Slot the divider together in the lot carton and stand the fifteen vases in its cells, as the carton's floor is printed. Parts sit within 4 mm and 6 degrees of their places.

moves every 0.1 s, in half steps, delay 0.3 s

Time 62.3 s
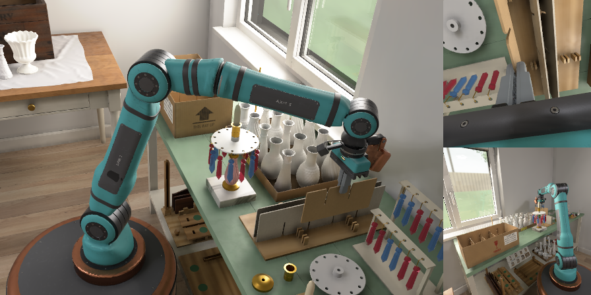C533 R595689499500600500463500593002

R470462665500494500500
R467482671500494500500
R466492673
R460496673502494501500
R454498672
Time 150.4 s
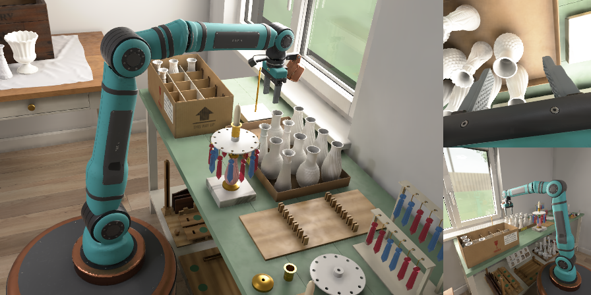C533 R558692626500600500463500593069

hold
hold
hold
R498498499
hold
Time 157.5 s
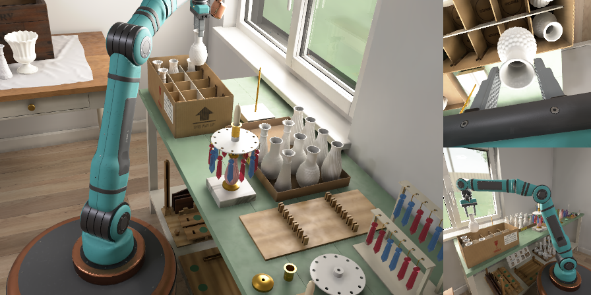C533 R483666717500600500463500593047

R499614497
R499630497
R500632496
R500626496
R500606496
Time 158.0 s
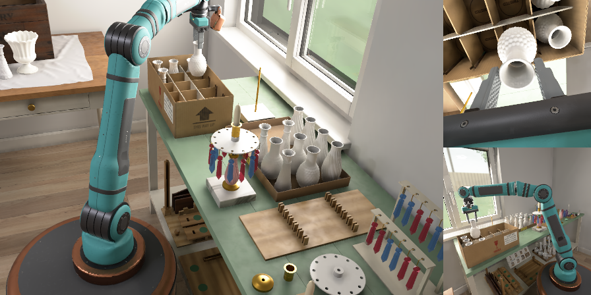C533 R483684717500600500463500593047

R499584497
R499556497
R499536497
hold
hold
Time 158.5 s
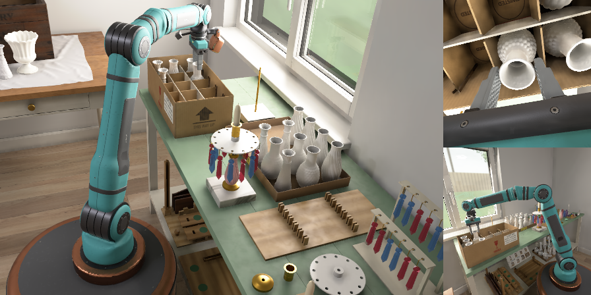C533 R483705717500600500463500593047

hold
R499500497500500500511
hold
hold
hold
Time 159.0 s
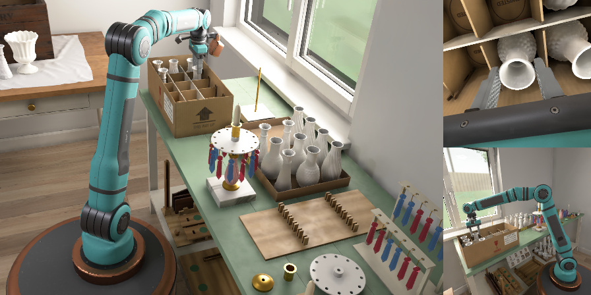C533 R483708717500600500463500593051

R499494497
R499478497
R501456496
R508418490
R517388479
R538382457
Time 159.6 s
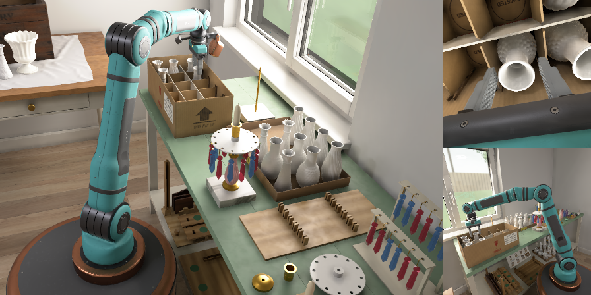C533 R483707717500600500463500593058

R558396435
R565430427
R565458429
R557480438
R553490441
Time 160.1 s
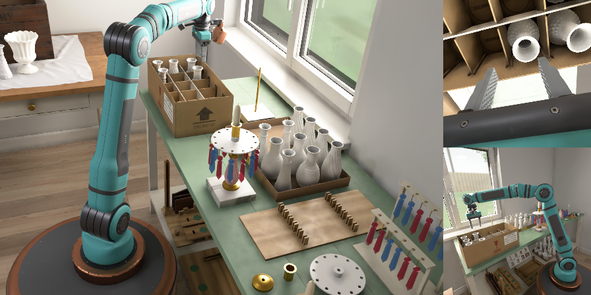C533 R489688710500600500463500593058

R567496428
R585498411
R607496394
R619496384
R627496380
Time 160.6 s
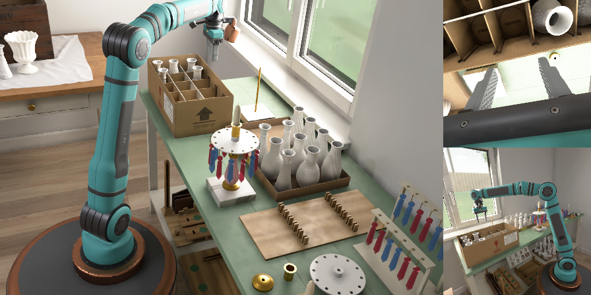C533 R501685698500600500463500593058

R631498380
R633498381
R637498382
R638498385
R639498387500500500506
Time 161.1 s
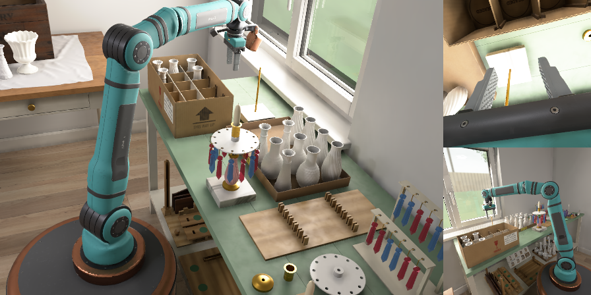C533 R525685676500600500463500593058

R640498390
R638498395
R627498406
R611498419499500497500
R587498438
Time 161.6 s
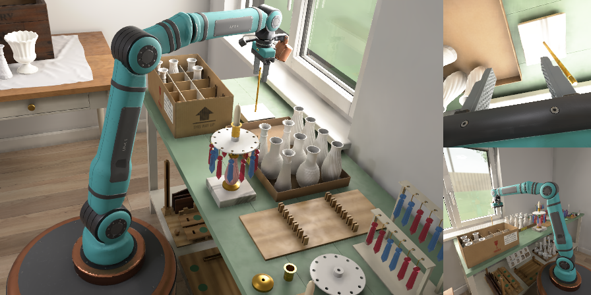C533 R552685654499600501463499593064

R568498452
R564502457
R570512454
R572532453
R564550457
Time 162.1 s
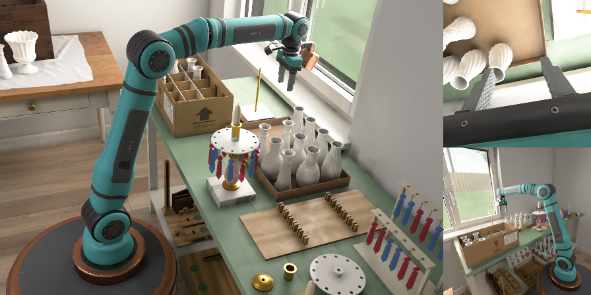C533 R572685640500600500463499593064

R542556469
R523548481
R507530492
hold
hold
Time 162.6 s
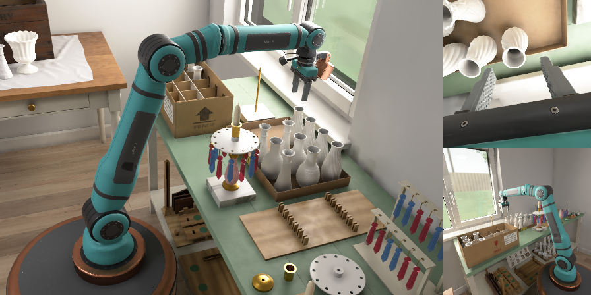C533 R584693632499600500463500593064

hold
hold
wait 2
R497496501
R495498502
hold
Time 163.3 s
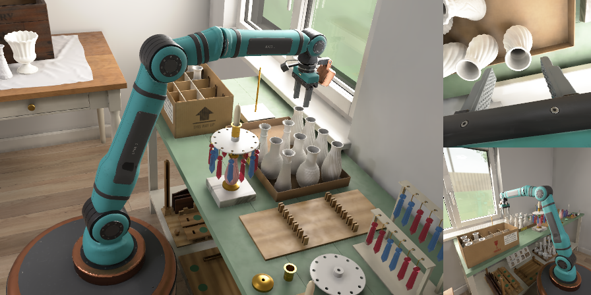C533 R585696632500600500463500593064

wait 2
R498496499
hold
R498498499
R498512499
R498528499
R498546499
R500558500
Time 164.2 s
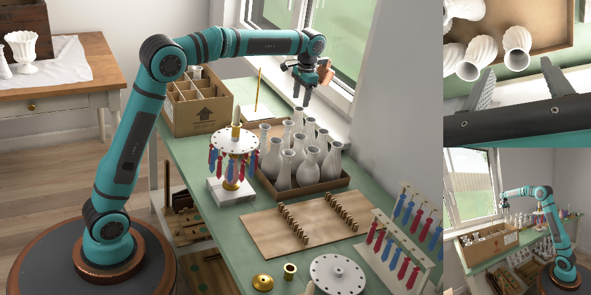C533 R584696632500600500463500593064

R498554499
R498542499
R498524499
hold
hold
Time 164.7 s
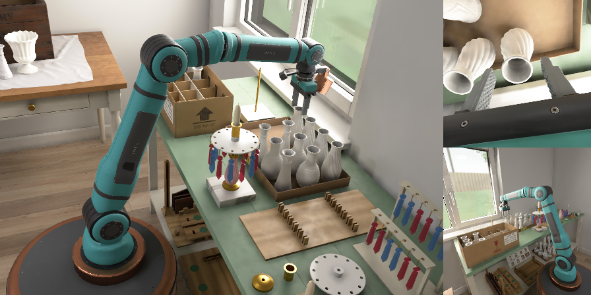C533 R584706632500600500463500593064

hold
R498498499500500500460
R498498499500500500460
R498498499500500500460
R498498499500500500490
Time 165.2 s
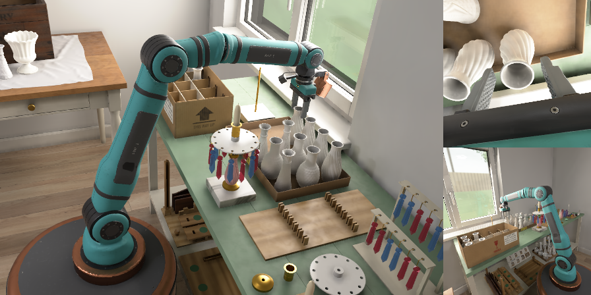C533 R584708632500600500463500593053

R498498499500500500490
R498498499500500500490
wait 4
R498482499
R498462499
R497428501
R492398503
R481368510
R467350519
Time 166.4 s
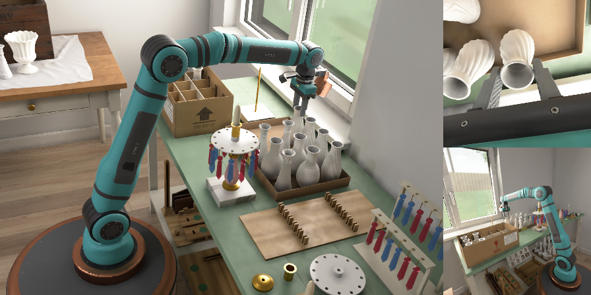C533 R585705632500600500463500593042

R444348534
R421358548
R398382563
R381404573
R369430582
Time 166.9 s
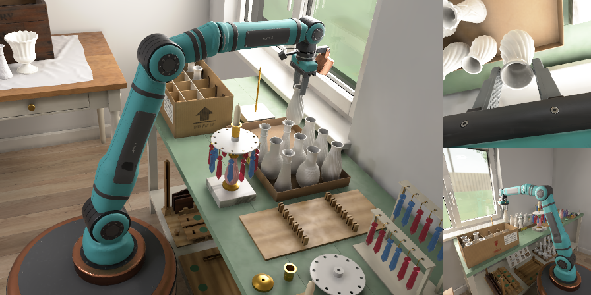C533 R579680635500600500463500593042

R360448587
R357468590
R354480591
R352488592
R352494592
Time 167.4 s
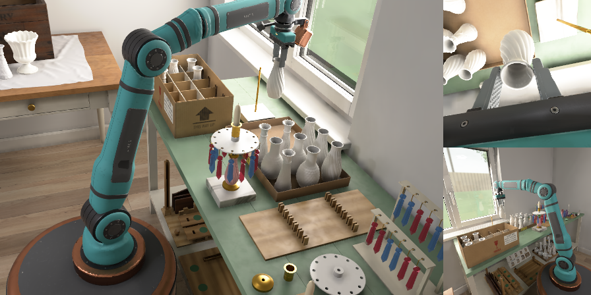C533 R556664650500600500463500593042

R352496592
R352498592
R353498590
R353498590
R353498590
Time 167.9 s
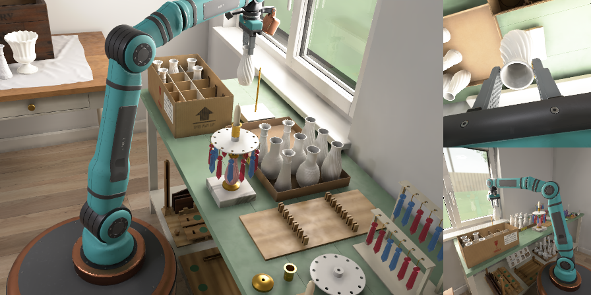C533 R527662669500600500463500593042

R352498592
R352498592
R353498590
R355498589
R361498585
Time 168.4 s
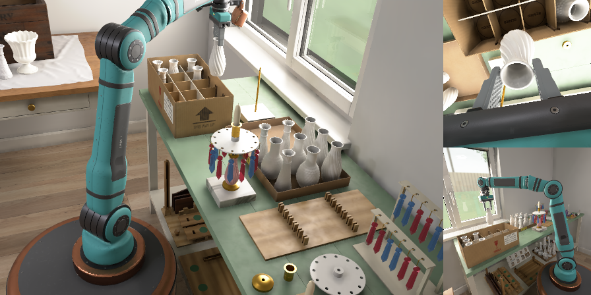C533 R498662687500600500463500593042

R377502576
R395508564
R426516546
R452518528
R478516513
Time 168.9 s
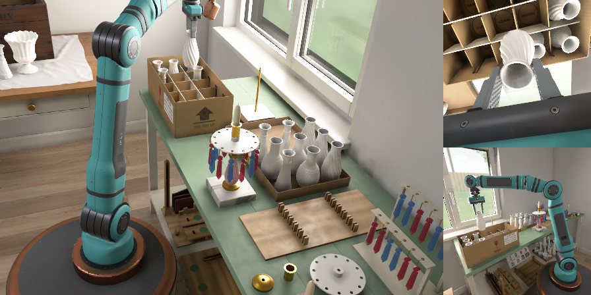C533 R472662704500600500463500593042

hold
R496500499
hold
hold
R499496497
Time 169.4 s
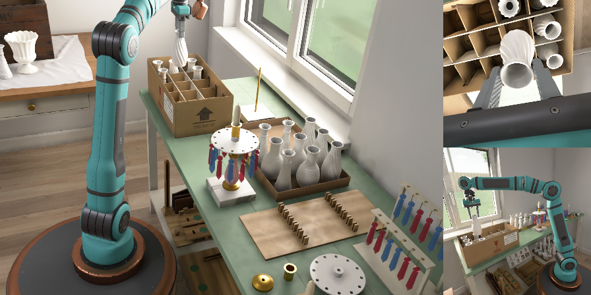C533 R464666709500600500463500593042

hold
R500496496
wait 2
R500514496
R499534497
R499566497
R499590497
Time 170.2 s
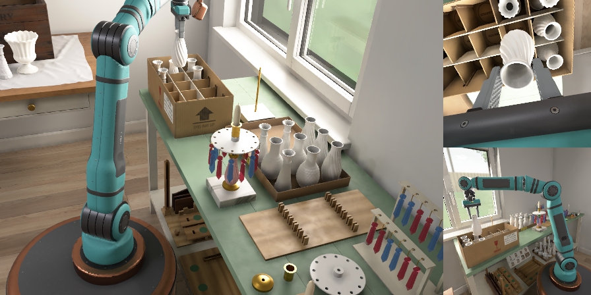C533 R464666709500600500463500593042

R499614497
R500628496
R500632496
R500626496
R500604496
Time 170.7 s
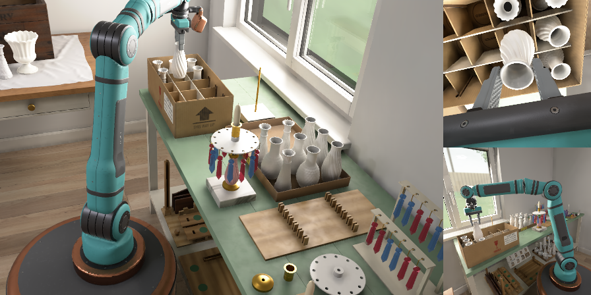C533 R464684709500600500463500593042

R499582497
R499556497
R499536497
hold
hold
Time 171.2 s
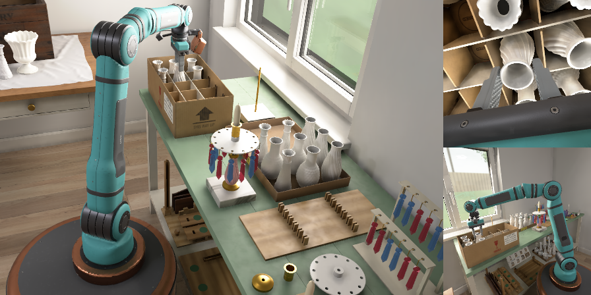C533 R464705709500600500463500593042

hold
R499500497500500500511
hold
hold
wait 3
R499494497
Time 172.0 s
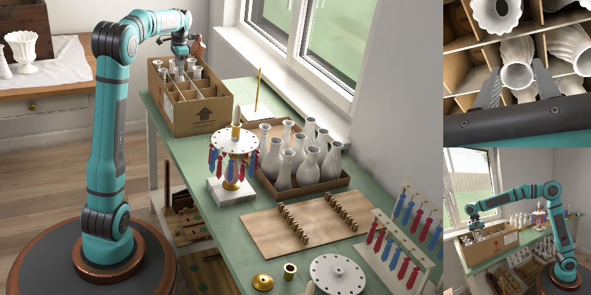C533 R464708709500600500463500593046

R499478497
R502456494
R516426476
R534406453
R558412418
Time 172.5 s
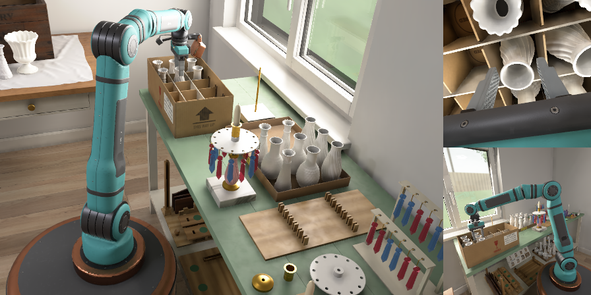C533 R464706709500600500463500593053

R581432388
R598460367
R604480356
R607492353
R607496353499500497513
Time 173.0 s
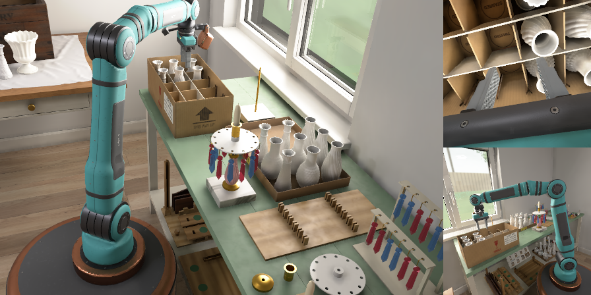C533 R475692694500600500463500593053

R607498353
R607498353
R608500351
R608498351
R608498351
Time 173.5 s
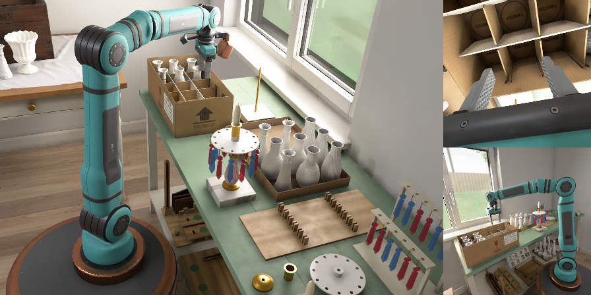C533 R496691666500600500463500593066

R607498353
R607500353
R609498354
R610498352
R607498353
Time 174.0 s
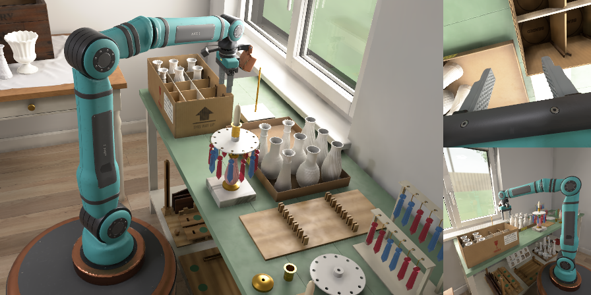C533 R517691637500600500463500593066

R607500355
R603500358
R593506373
R578512393
R555522425
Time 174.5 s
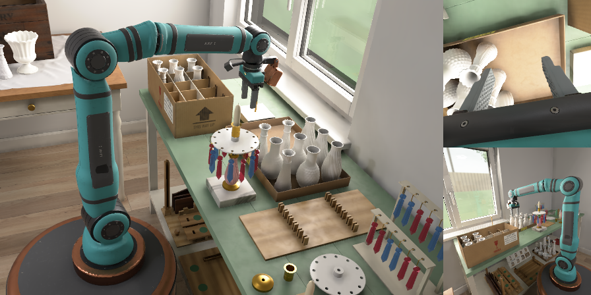C533 R538691609500600501463499593066

R534526453
R515522478
hold
R501502498
R498498499500500500500
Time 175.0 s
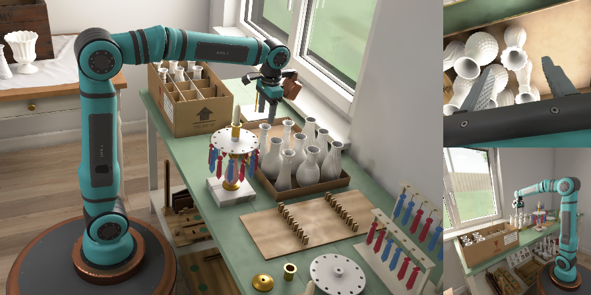C533 R549695594500600500463500593066

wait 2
R498512499
R498528499
R498548499
R498560499
R498556499
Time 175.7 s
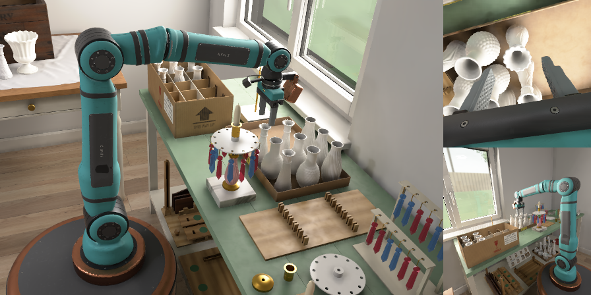C533 R549697594500600500463500593066

R498544499
R498526499
hold
hold
hold
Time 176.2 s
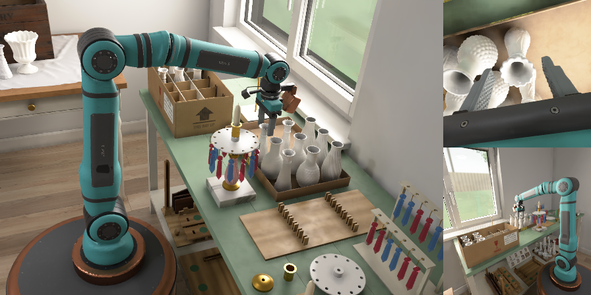C533 R549707594500600500463500593066

R498498499500500500460
R498498499500500500460
R498498499500500500460
R498498499500500500460
R498498499500500500490
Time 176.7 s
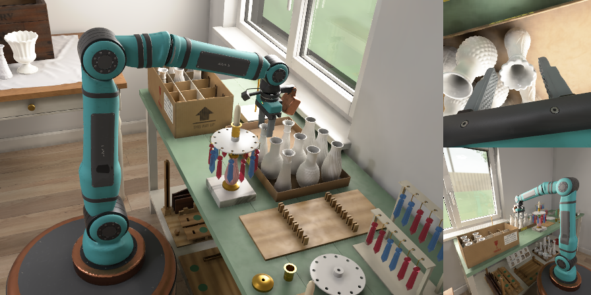C533 R549707594500600500463500593042

R498498499500500500490
R498498499500500500490
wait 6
R497500501
hold
hold
R497482501
R497464501
R496430500
R493400502
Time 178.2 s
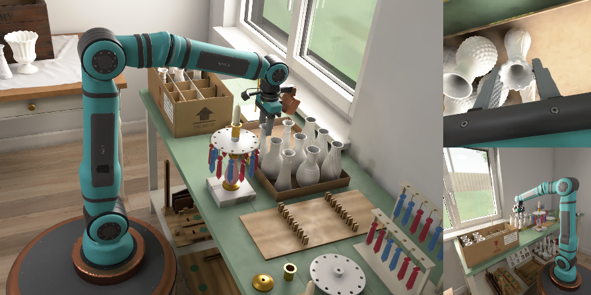C533 R549707594500600500463500593042

R485368511
R473350524
R453348544
R433360560
R411382579
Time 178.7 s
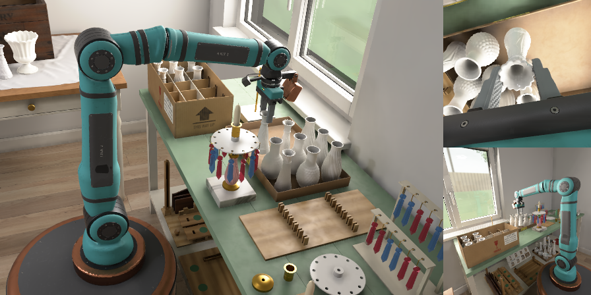C533 R548689596500600500463500593042

R397404593
R386428603
R379448609
R375468614
R373480615
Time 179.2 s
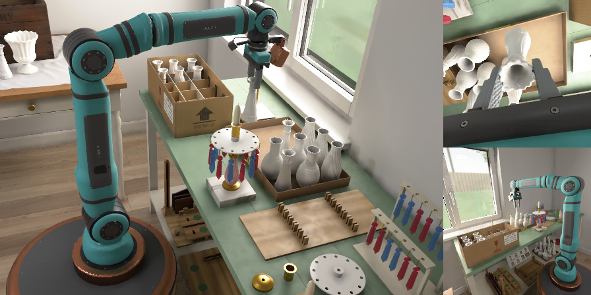C533 R532666611500600500463501593042

R370490617
R370496616
R370498616
R372498617
R372498617
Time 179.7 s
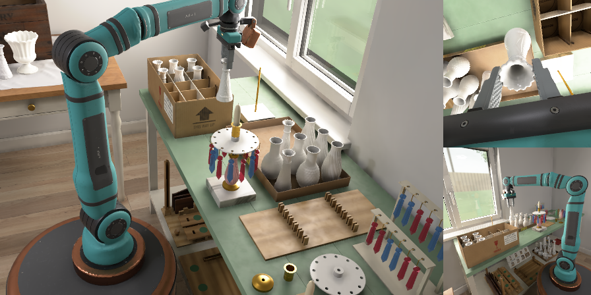C533 R507662633500600499463501593042

R372498617
R370500616
R372500617
R373500615
R379500611
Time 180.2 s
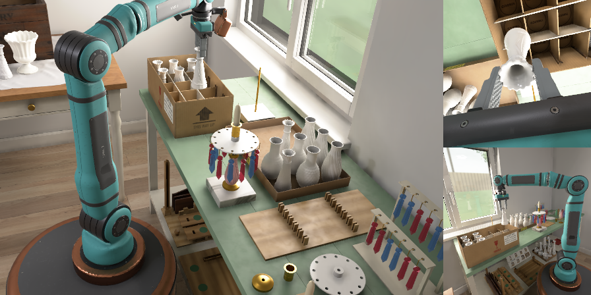C533 R483662656501600500463501593042

R391504597
R408510582
R435516556
R460520536
R481516516
